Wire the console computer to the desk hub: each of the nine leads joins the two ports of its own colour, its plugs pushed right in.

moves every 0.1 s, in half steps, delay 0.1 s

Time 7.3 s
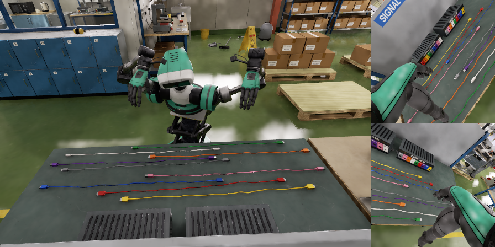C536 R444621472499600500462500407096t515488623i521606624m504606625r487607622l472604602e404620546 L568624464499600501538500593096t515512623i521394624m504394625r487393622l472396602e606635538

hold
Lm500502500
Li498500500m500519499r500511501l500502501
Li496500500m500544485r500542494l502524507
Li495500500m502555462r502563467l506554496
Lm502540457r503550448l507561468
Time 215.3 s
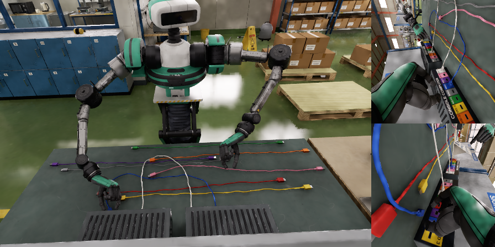C536 R415689367509564424599501513021t515522624i515572626m506543574r490540566l479539559e378616471 L541660393501564423600500501009t515470624i515436625m507457574r490460566l478461560e607580484

R491508505513480503500e525510479
R491512505510482502500e530512477
R494518505508486501500e533516477
R497522503506492500500e531518484
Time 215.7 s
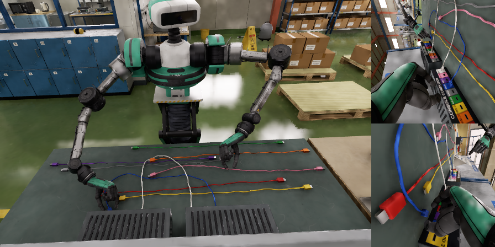C536 R413692369519570431596500527021t515522624i515572626m506543574r490540566l479539559e383618467 L541660393501564423600500501009t515470624i515436625m507457574r490460566l478461560e607580484

R501524502e525520492
R500512500
R500504500
hold
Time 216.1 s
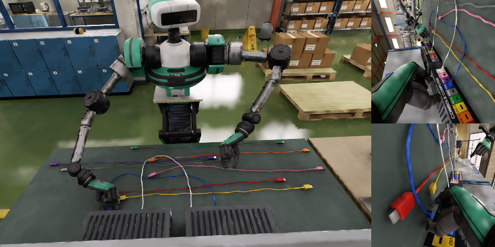C536 R413695369521571433596500529021t514522624i515572626m506543574r490540566l479539559e388621465 L541660393501564423600500501009t515470624i515436625m507457574r490460566l478461560e607580484

hold
R502502499t501505500i500495500
R502502496i500494500
Rt501505500i500494500
Rt501505500i500493500
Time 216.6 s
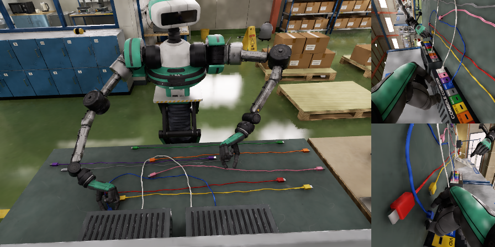C536 R413695369521571433596500529017t514524624i515569626m506543574r490540566l479539559e389621464 L541660393501564423600500501009t515470624i515436625m507457574r490460566l478461560e607580484

Ri501493499
Rt501504500i501492499
Rt501504500i501492499
Rt501505500
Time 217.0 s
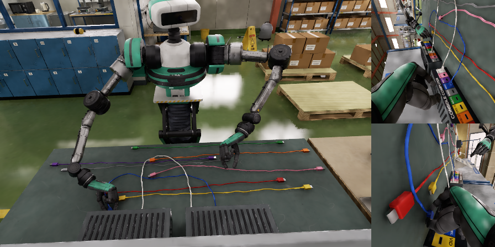C536 R413695369521571433596500529009t514529624i515562626m506543574r490540566l479539559e389621464 L541660393501564423600500501009t515470624i515436625m507457574r490460566l478461560e607580484

Rt501502500i501496500
Rt501506498i501493498m500500499
Rt502512496i502487495m500500497r500500498l500500498
Rt502516495i503483493r500500497
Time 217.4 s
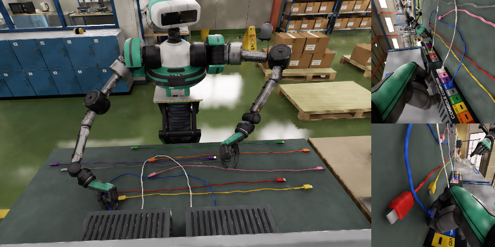C536 R414695369521571433596500529006t514531624i515560626m506543574r490540565l479539559e389621464 L541660393501564423600500501009t515470624i515436625m507457574r490460566l478461560e607580484

Rm500500497r500500497l501500497
R498502501498502501500i503483494m500500497r500500497
R496502501498506501500t502515495m500500497r500500497l501501498
R493502504500512500500i503484494m500500497r500500497l500500498
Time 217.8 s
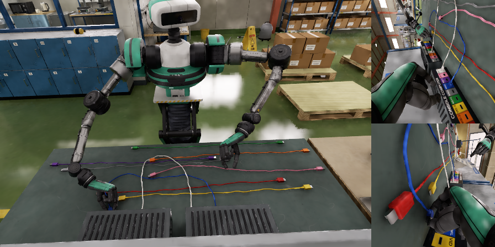C536 R414695369520571432596500529004t515532624i516559625m507544570r490540562l479540556e389621465 L541660393501564423600500501009t515470624i515436625m507457574r490460566l478461560e607580484

R493500504501514502500
R493500504501516502500m500500497r500501497l500500498
R493500504500516500500
R491498505500514500500t501513496i502485494m500500497l500501498
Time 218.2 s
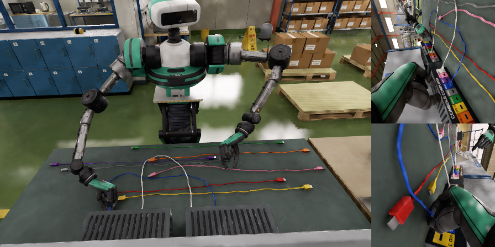C536 R412695369513571431598500519004t515532624i516559626m507544567r490540559l479540554e384621469 L541660393501564423600500501009t515470624i515436625m507457574r490460566l478461560e607580484

R493498504500514500500t501514496i502483494m500500497r500501498l500501498
R493498504500514500500t501512497i502486495m500501498
R491498502500512500500t501508498i502491497m500501498r500501499l500501499
R494500502500512500500t500506499i501493498m500501499r499502500
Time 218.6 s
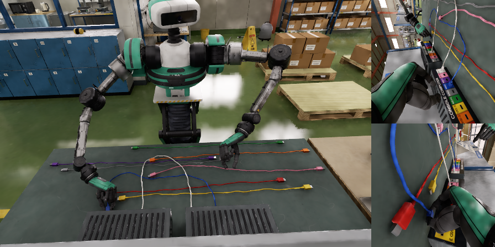C536 R410695370506571430600500509005t515532624i516559625m507544564r490541556l478541552e380620473 L541660393501564423600500501009t515470624i515436625m507457574r490460566l478461560e607580483

R494502502500512500500
R491502502500512500500t501507498m500500501
R491502502500512500500
R493502504500512500500t501509498i502490497
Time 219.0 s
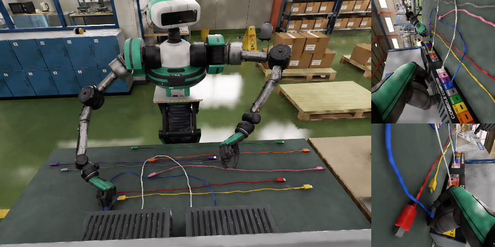C536 R408695370499571430600500499006t514531624i516559626m507545563r490543556l478542551e378620476 L541660393501564423600500501009t515470624i515436625m507457574r490460566l478461560e607580484

R493502504500510500500t501507498i502492497
R493502504500510500500t501508498i502490497
Rt501510497i502488496m500500499
Rt501511497i502486495
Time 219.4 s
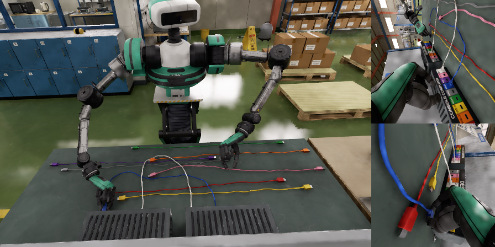C536 R407695371494571430600500492006t515532624i516560626m507545564r490543556l478542551e377619477 L541660393501564423600500501009t515470624i515436625m507457574r490460566l478461560e607580484

Rt501513496i502485494r500500499
Rt501514496i502483494
R498500501t502519494i504480492
R503484503t503528489i505472487
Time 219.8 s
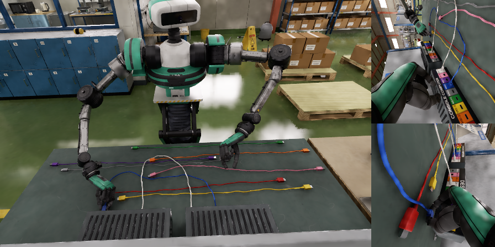C536 R407695371494571430600500491005t515532624i516559625m507545563r490543556l478542551e376619477 L541660393501564423600500501009t515470624i515436625m507457574r490460566l478461560e607580484

R509466505t503525490i505474488
R526458497t503522491i502476489
R540462485500498500500t503514496i502484494r500501499l500500499
R540476477t503512496i502486495
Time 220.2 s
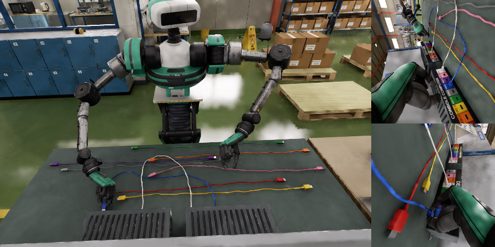C536 R409689371494571430600500491004t514532624i516558625m507545563r490543556l478542551e374616478 L541660393501564423600500501009t515470624i515436625m507457574r490460566l478461560e607580483

R533492477
R518500485l501500500
hold
hold
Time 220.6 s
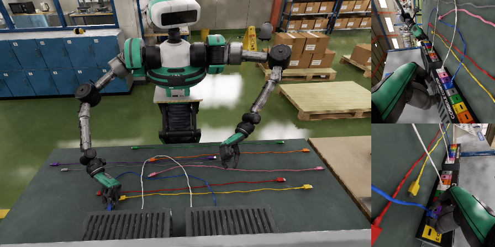C536 R416687367494571430600500492005t515532624i517559625m507545563r490544555l478542550e376615474 L541660393501564423600500501009t515470624i515436625m507457574r490460566l478461560e607580484

hold
hold
hold
R500500503
hold
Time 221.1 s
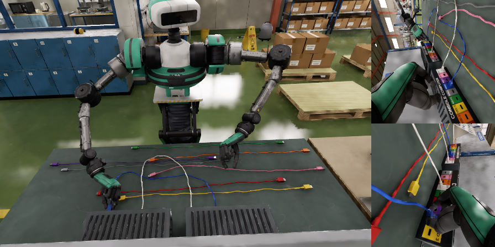C536 R416687367494571430600500492005t515532624i516559625m507545563r490544555l478542550e376615474 L541660393501564423600500501009t515470624i515436625m507457574r490460566l478461560e607580484

R500498503
hold
hold
R501502486497500500500
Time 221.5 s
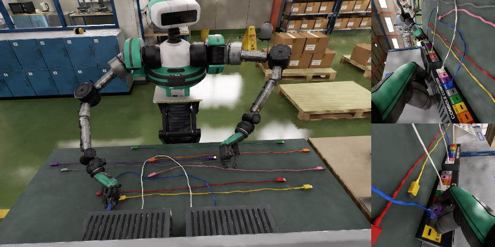C536 R416686367494571430600500492005t515532624i516559625m507545563r490544555l478542550e376615474 L541660393501564423600500501009t515470624i515436625m507457574r490460566l478461560e607580484

R502502475494498500500t503514496i502485494r500500501
R502502477496498498500
R501500486
R499498490
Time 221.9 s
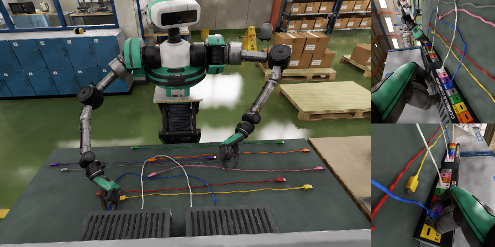C536 R416687363495569428600499493005t516531624i516558625m507545563r490543556l478542550e379618472 L541660393501564423600500501009t515470624i515436625m507457574r490460566l478461560e607580484

R499498490
R501500492
R501500492t500515496
R499500493
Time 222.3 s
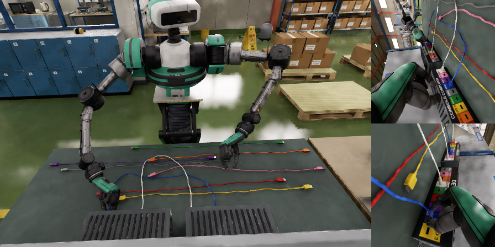C536 R416687361495569428600499493005t516531624i516558625m507545563r490544556l478542550e381618471 L541660393501564423600500501009t515470624i515436625m507457574r490460566l478461560e607580484

R499498493
R499498493t501519494i503483493
Rt501522492i503480491
Rt502525490i504477489
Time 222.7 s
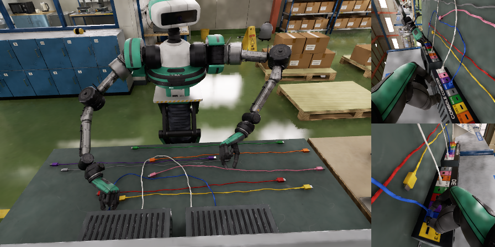C536 R416687361496569428600499493005t516531624i517558625m507545563r490544556l478542550e382619470 L541659393501564423600500501009t515470624i515436625m507457574r490460566l478461560e607580484

Rt502528489i505474488
Rt502531487i506471485
Rt503537482i508465480
R499498493498500501500t504541479i509462476
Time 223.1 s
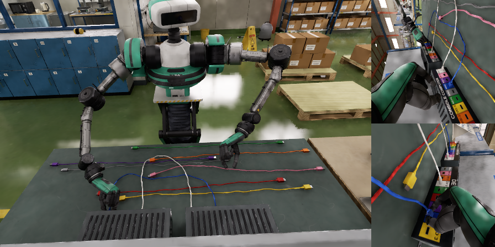C536 R416687360496569428600499493004t516532624i516558625m507545562r490544556l478542550e382619470 L541660393501564423600500501009t515470624i515436625m507457574r490460566l478461560e607580484

R498498491500498503500t504541478i509461475
R498498491500498503500
R498498488498498504500i509460474
R500500487498498504500
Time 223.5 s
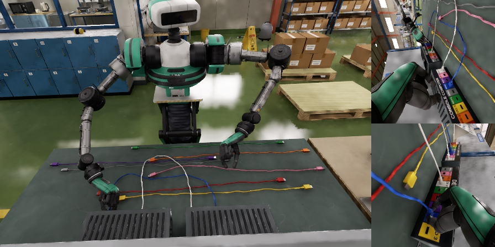C536 R416687360496569428600500494003t517533624i516558625m507545562r490544556l478542550e382618469 L541659393501564423600500501009t515470624i515436625m507457574r490460566l478461560e607580484

R500498487500496503500
R501498486500496503500e508492485
R500498484498498504500
R499498483498498504500
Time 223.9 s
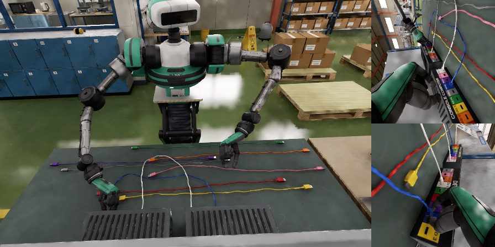C536 R416687360496569428600503497003t519534623i516559625m507545563r490544556l478542550e383617468 L541659393501564423600500501009t515470624i515436625m507457574r490460566l478461560e607580483

R497498484500498503500t500539479i509459473
R496498483500498503500
R495500481498498504500
R495500481498498504500
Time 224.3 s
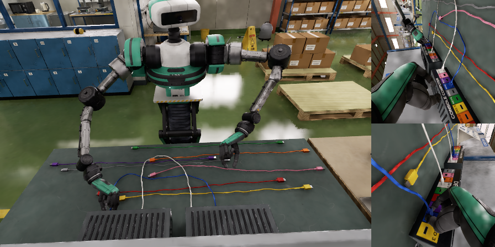C536 R416687359496570428600505499002t519534623i516559625m507545563r490544556l478542550e383617467 L541659393501564423600500501009t515470624i515436625m507457574r490460566l478461560e607580484

R497500481498498504500t502539478i509459474
R499498480
hold
hold
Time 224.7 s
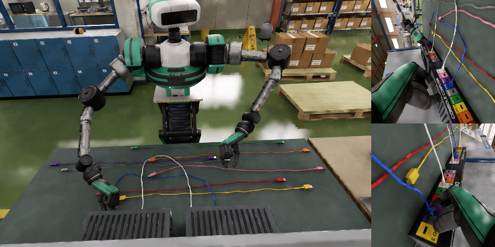C536 R416687359496569428600507501001t522536622i516560625m507545563r490544556l478542550e384617466 L541659393501564423600500501009t515470624i515436625m507457574r490460566l478461560e607580484

hold
hold
R494498484t499535481
R490498482
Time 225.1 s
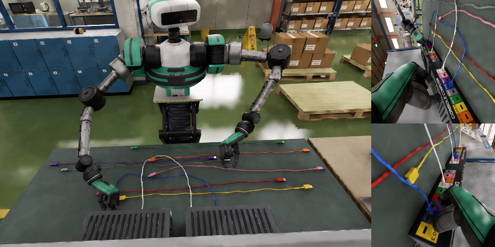C536 R416687359496569428600508501000t522538622i516561625m507545562r490544556l478542550e384616466 L541659393501564423600500501009t515470624i515436625m507457574r490460566l478461560e607580484

R489498481
R489498481t499533482i509457475
hold
R492500481
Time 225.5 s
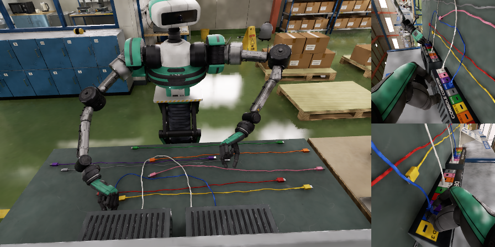C536 R416686358496570428600508502000t523541621i515564626m507545562r490544556l478542550e384617465 L541659393501564423600500501009t515470624i515436625m507457574r490460566l478461560e607580484

R495500481
R495500481
R493500480t497529483
L499502496501500502500
hold
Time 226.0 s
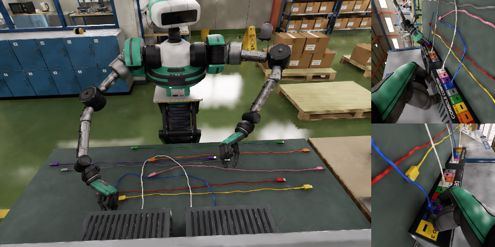C536 R415686358496570428600508502000t524541621i515565626m507545562r490544556l478542550e385617465 L541659393500564423600500501009t515470624i515436625m507457574r490460566l478461560e607580483

R492500481
hold
hold
hold
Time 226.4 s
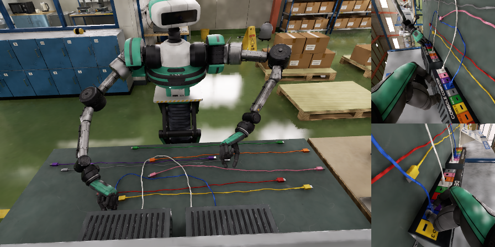C536 R415686358496570428600507502000t524543620i515566626m507545562r490544556l478542550e385617465 L541659393500564423600501501009t515470624i515436625m507457574r490460566l478461560e607580483

R493500482498496501500t497525487i509456477
R494500484498490501500t496523488i508457478
R493500485497486500500t496522489i508458480
R494500487497486500500t495521490i508459481
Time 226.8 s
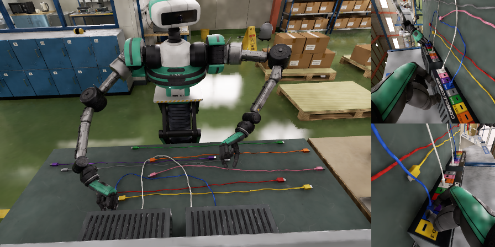C536 R415686358500570428599508508000t524543620i515566626m507545562r490544556l478542550e386617464 L541659393500564423600501501009t515470624i515436625m507457574r490460566l478461560e607580483

R494500487499486498500
R495500488499488498500t495519491i508459481
Rt495518492
R497498490i508459481
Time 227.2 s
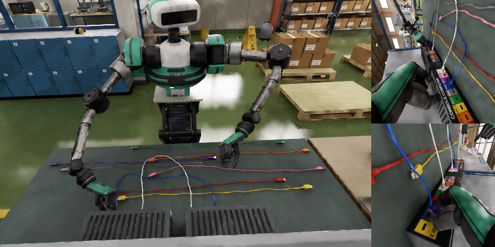C536 R415686358509569429598507519000t525544619i515566627m507545562r490544556l478542550e390618461 L541659393500564423600501501009t515470624i515436625m507457574r490460566l478461560e607580483

R497498490498500501500t494517492i508460481
R497500490
hold
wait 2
R496500493499506498500t493513495i507464485
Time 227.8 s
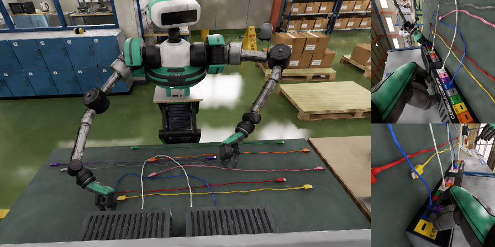C536 R415686358509569429598508520000t525544620i515566627m507545562r490544556l478542550e390617461 L541659393500564423600501501009t515470624i515436625m507457574r490460566l478461560e607580483

R495500494499508498500t492510496i506467487
R493500495498508501500t492508497i505469488
R492500494498508501500t492508497i505471489
R491500492500510500500t493508497i504473490
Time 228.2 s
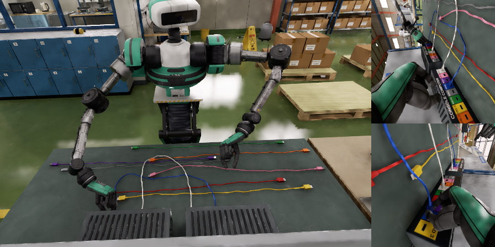C536 R415686358506569428598508515000t523540622i518565627m507545562r490544556l478542550e388618463 L541659393500564423600501501009t515470624i515436625m507457574r490460566l478461560e607580483

R492500494500510500500t497512496i499477492
R492500494498506501500t500514495i496480492
Rt501516494i497481493
Rt503516494i501482494
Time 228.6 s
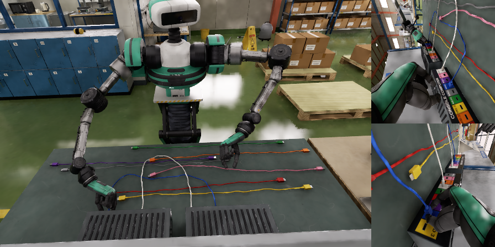C536 R415686358503569428599507511003t518536623i516562626m507545562r490544556l478542550e387618464 L541660393500564423600501501009t515470624i515436625m507457574r490460566l478461560e607580483

R492500491
Rt503516494
R492500494t503515494i502482494
Rt504515494
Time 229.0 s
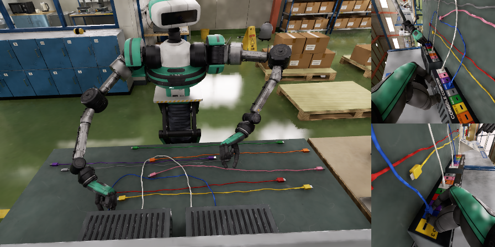C536 R415686358503569428599507512002t519537623i515563626m507545562r490544556l478542550e387618464 L541659393500564423600501501009t515470624i515436625m507457574r490460566l478461560e607580483

hold
Rt503511496i502486496
R497500497t501504499i501495499
R503500503t499499500i500501500
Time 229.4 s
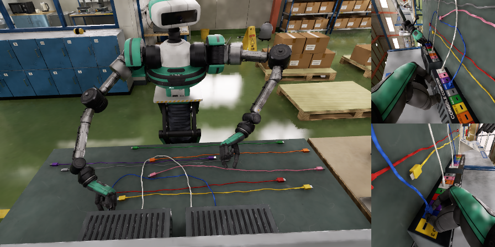C536 R415686358503569428599508512002t520537623i515564626m507545562r490544556l478542550e387618464 L541660393500564423600501501009t515470624i515436625m507457574r490460566l478461560e607580483

R504500505499504498500t499498500
R506502508495504497500t500498500i500501500
R507502520489506493500t500498500i500502500
R504506533485510492500t499496500i499505499m500500502r500499501l500499501
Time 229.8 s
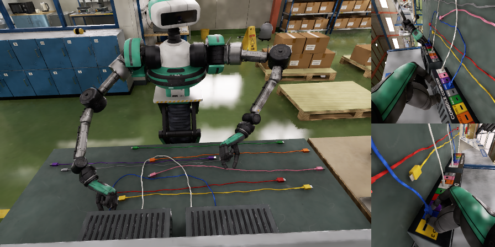C536 R415687359502567426599506509006t520534623i515565626m507545562r490544556l478542550e383619468 L541660393500564423600501501009t515470624i515436625m507457574r490460566l478461560e607580483

R502508537484510490500t497493501i500503499r500500503l500499503
R500506534487508490500t496493501i500501499m500500505r500499504l501498506
R497502521492506494500t497496501i500499500m500500506r500496505l500500504
Rt498499500m499500506r500498506l500500502
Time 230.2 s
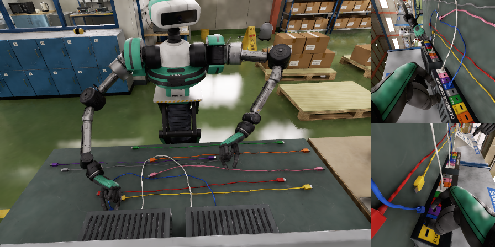C536 R416688365501560420600501502014t517528624i515568625m507545565r490543559l478540553e379622476 L541660393500564423600501501009t515470624i515436625m507457574r490460566l478461560e607580483

Ri500499500m499501504l500500502
Rm500500502r500501503
Rt500502501i500496500m500499504r500500502l501499504
Rt500504501i500494500
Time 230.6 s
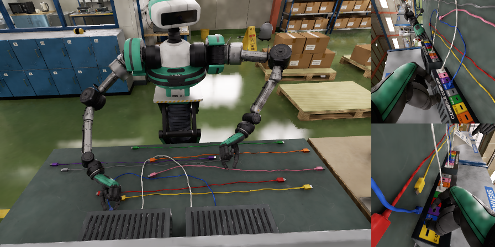C536 R416688366501559419600500501015t515527624i515568626m506545571r490541565l478540557e379623478 L541660393500564423600501501009t515470624i515436625m507457574r490460566l478461560e607580483

Rt500504500
Rt500506500i501494500
Rt500506500i501494500
Ri501494500
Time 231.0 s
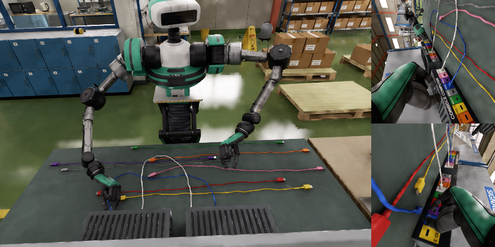C536 R416688366501559419600500501007t515531625i515562626m506544574r490540566l479539560e379623478 L541660393500564423600501501009t515470624i515436625m507457574r490460566l478461560e607580483

Rt500506500i501494500
Rt500506500i501494500
Rt499506499i500494499
Rt500503499i500496499
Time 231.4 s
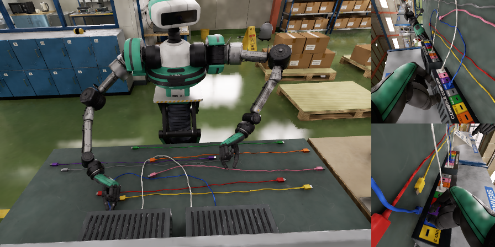C536 R416688366501559419600500501000t515539625i517554626m506544574r490540566l479539560e379623478 L541660393500564423600501501009t515470624i515436625m507457574r490460566l478461560e607580483

Rt500509497i501491497m500500499r500500499l500500499
Rt501510497i502490497m500500497r500500497l501500497
Rt500505499i501495499
Rm500500497r500500497l500500497
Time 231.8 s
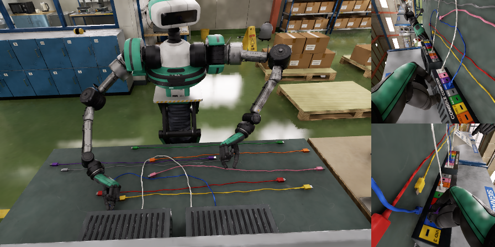C536 R416688366501559419600500501000t515541624i517551626m506544572r490540564l479539558e379623478 L541660393500564423600501501009t515470624i515436625m507457574r490460566l478461560e607580483

Rm500500497r500500497
R502500499t500505498i500498499r500501498l500501499
R500500497m500500499r500501500
R500500497t500503499i500499500m500500502r500500502l500500501
R499498496i500501500m500500503r500500503l500499502
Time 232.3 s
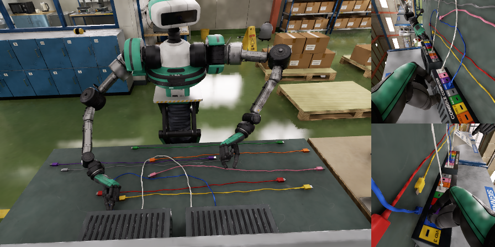C536 R416688366501559419600500501000t515539625i517550625m506544569r490541561l479540556e379623477 L541660393500564423600501501009t515470624i515436625m507457574r490460566l478461560e607580483

R500496494t500505499i501500500m500500503l500499502
R500496494t501506498i501497499m500500501r500500501
R500496494t500504499i500499500
R499496493i499500500
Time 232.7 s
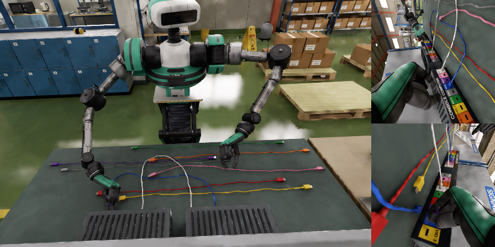C536 R416687365501559419600500501000t515540625i518550625m506544572r490541564l479539558e380623476 L541660393500564423600501501009t515470624i515436625m507457574r490460566l478461560e607580483

R499498493t500504499i500499500
R499500493t501506498i501496499m500500499r500500499l500501499
R499498493m500500498r500500498l500501498
R499498493m500500497r500500497
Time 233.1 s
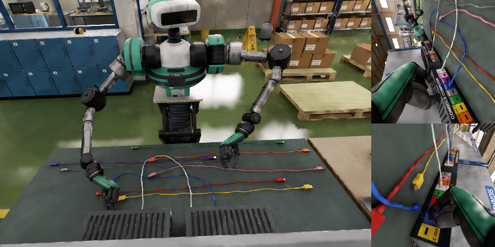C536 R416687363501559419600500501000t514541624i517552626m506544572r490541564l478539558e380623475 L541660393500564423600501501009t515470624i515436625m507457574r490460566l478461560e607580483

hold
Rl501500499
Rm500500499
Ri500496498
Ri500497499
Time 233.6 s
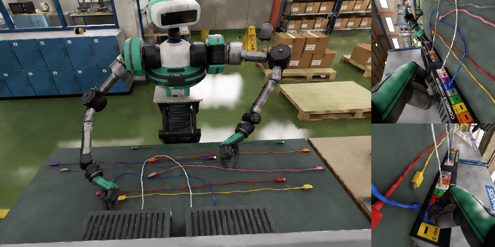C536 R416687362501559419600500501000t515541624i517552626m506544569r490541561l479540555e381623475 L541660393500564423600501501009t515470624i515436625m507457574r490460566l478461560e607580483

Rt500499499i500503500m500500501r500500501l500500501
Rt500489500i499514502m500500504r500500502l500500502
Rt500482499i498523501m500500506r500499503l500499504
Rt500484500i498520500r500499503l500499503
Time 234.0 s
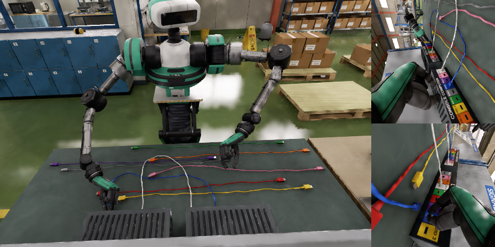C536 R416687362501559419600500501007t515531624i516561628m506543572r490540563l479539557e381623475 L541660393500564423600501501009t515470624i515436625m507457574r490460566l478461560e607580483

Rt500491500i499511498r500500502l500500502
Rr500500502l500500501
hold
Ri499500500
Rt500501500
